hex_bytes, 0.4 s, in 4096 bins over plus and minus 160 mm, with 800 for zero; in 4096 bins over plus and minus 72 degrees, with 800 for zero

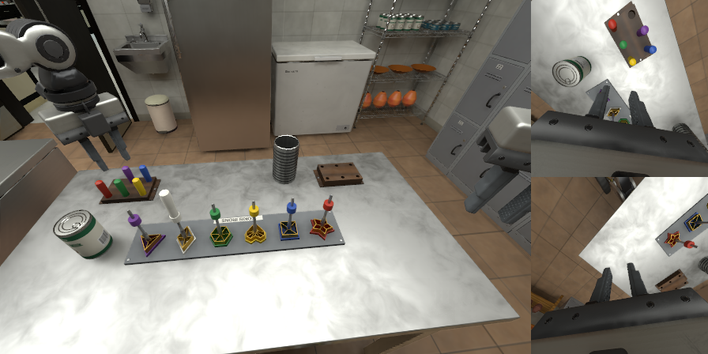R 300 221 179, 0 100 0, -90 0 44, 28. L -322 280 357, 0 100 0, 63 0 77, 35. Base. Head 3 43. Camera 453, 0 68 73, 100 0 0

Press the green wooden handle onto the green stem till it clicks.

800800800800800800BEAB2D7AAA43800800800AE4800800800800800
